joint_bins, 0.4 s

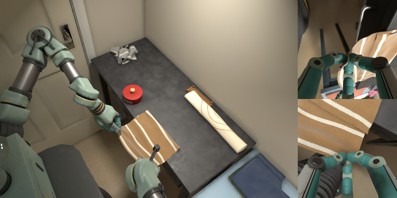R joints 112 44 -107 133 -117 71 -16, 429 -109 875, 29 30 -91, 3 -95 -30, 0, tips 0 -8 145, 7 3 145, -8 4 145. L joints 121 41 -117 136 -115 63 112, 416 110 880, 30 -28 -91, 83 55 10, 0, tips 0 9 145, 8 -5 145, -5 -1 144. Torso joints 220. Base. Camera 256 -357 1732, 34 50 -80, 84 -55 2

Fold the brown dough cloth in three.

134 121 131 112 143 137 120 0 128 128 128 128 128 128 128 128 128 136 124 131 110 151 134 112 0 128 128 128 128 128 128 128 128 128 128 128 128 128
